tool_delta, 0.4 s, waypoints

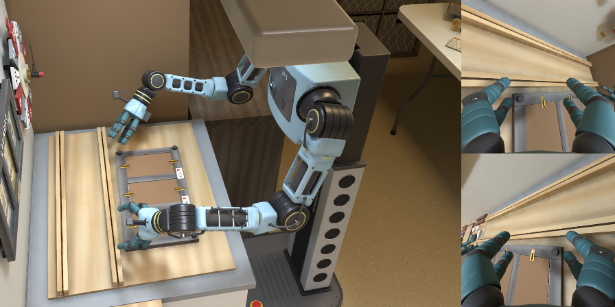R -295 1137 1375, -48 61 -63, -27 58 76, 84, tips 19 -50 131, 19 51 131, -19 50 131, -19 -50 131. L -209 1136 990, -70 61 37, -8 -58 81, 84, tips 19 51 131, 19 -50 131, -19 -50 131, -19 50 131. Base. Camera 1233, 4 65 76, 100 -6 0

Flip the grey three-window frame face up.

R479513524501502499501t500500500i500500500m500500500r500500500 L478487524499502501501t500500500i500500500m500500500r500500500 B500500500
